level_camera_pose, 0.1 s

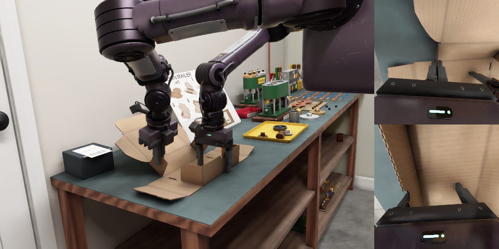R 61 384 1001, -2 100 2, -81 -3 59, 90. L -103 337 953, -9 95 30, 67 -16 72, 2. Base. Camera 397, -1 24 97, 100 6 0
R515596500498600502419497559090 L474584488491595530567484572002 B500500500

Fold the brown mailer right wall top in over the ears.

R516599500500600500419500559090 L474585488491595529568485572020
